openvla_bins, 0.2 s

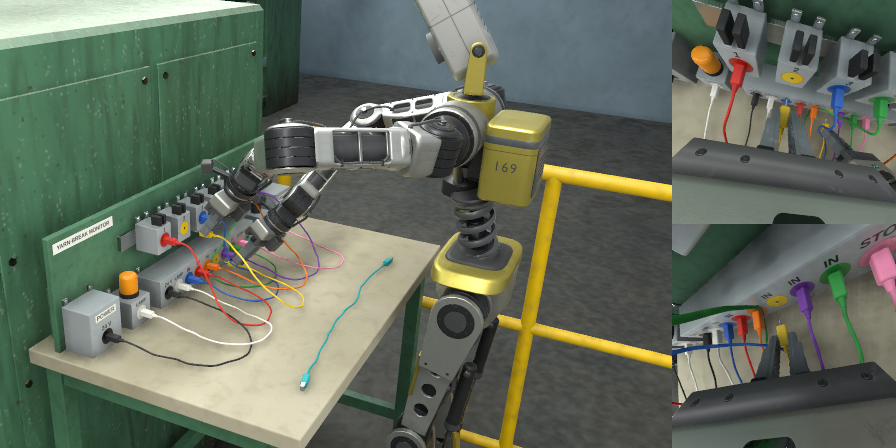R -240 88 1747, -70 68 22, 34 5 94, 13. L -286 10 1575, -59 63 51, 39 -34 86, 13. Base. Camera 809, 6 -92 -38

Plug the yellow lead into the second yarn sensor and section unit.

128 128 128 128 128 128 3 128 128 128 128 128 128 0 128 128 128
